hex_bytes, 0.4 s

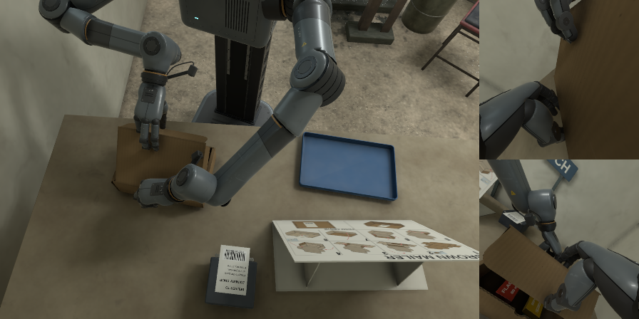R -186 755 426, -6 96 -28, -18 -28 -94, 65, tips 17 5 124, 27 87 125, 6 88 125, -13 40 66. L -189 860 285, -9 100 1, 99 9 -6, 33, tips 16 -22 123, 26 -72 124, 6 -71 124, -13 -40 67. Base. Camera 921, 4 90 43, 100 -5 0

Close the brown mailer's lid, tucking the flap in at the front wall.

7FA8369477FC8097FE6DF7F98127FC8008008008008008008008008008027FC7FD800800800A4F800800800800800800800800800800800800800800800
